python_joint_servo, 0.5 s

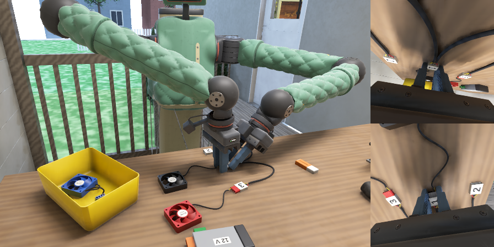R joints 109 23 -118 94 -69 66 135, 803 -4 14, -3 8 -100, -96 -28 0, 20. L joints 85 43 -91 106 96 -45 -16, 794 26 17, 19 -65 -73, 96 28 0, 23. Torso joints 510. Camera 1375 -193 390, -91 14 -39, 14 99 2
right.servo_j([1.903, 0.405, -2.061, 1.636, -1.210, 1.151, 2.361])
right.gripper.move(0.020)
left.servo_j([1.490, 0.756, -1.593, 1.847, 1.673, -0.782, -0.272])
left.gripper.move(0.023)
torso.move(0.510)

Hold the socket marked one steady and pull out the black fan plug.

right.servo_j([1.904, 0.416, -2.065, 1.636, -1.219, 1.158, 2.355])
right.gripper.move(0.000)
left.servo_j([1.495, 0.756, -1.595, 1.845, 1.677, -0.796, -0.273])
left.gripper.move(0.000)
